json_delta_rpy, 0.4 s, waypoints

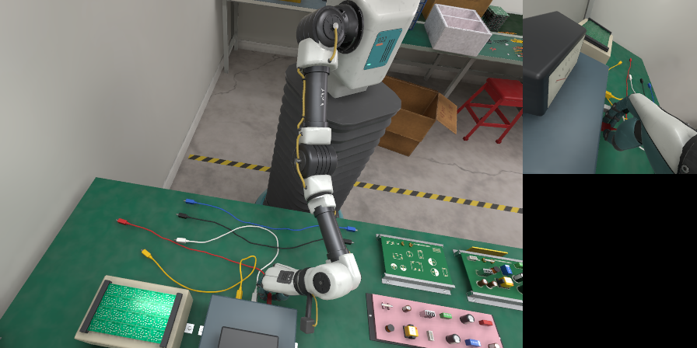R 444 -483 69, 5 -8 -100, -75 -66 2, 8, tips 13 39 124, 24 60 126, 6 62 127, -10 43 56, -22 42 51. Base. Camera 588 -650 870, -53 32 -78, 42 90 8

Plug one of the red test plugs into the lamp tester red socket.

{"arm": {"position": {"x": 11.8, "y": -4.2, "z": 1.0}, "rotation": {"roll": -1.1, "pitch": -2.2, "yaw": -4.3}, "grip": 0.00, "thumb": {"thumb_x": 2.3, "thumb_y": 11.0, "thumb_z": -4.0}, "index": {"index_x": -1.6, "index_y": -8.2, "index_z": -3.1}, "middle": {"middle_x": -0.3, "middle_y": -10.3, "middle_z": -3.7}, "ring": {"ring_x": -0.1, "ring_y": 0.1, "ring_z": -0.1}, "little": {"little_x": 0.3, "little_y": 0.0, "little_z": -0.1}}, "base": {"forward": -0.3, "left": -0.1, "turn_left": 0.0}}
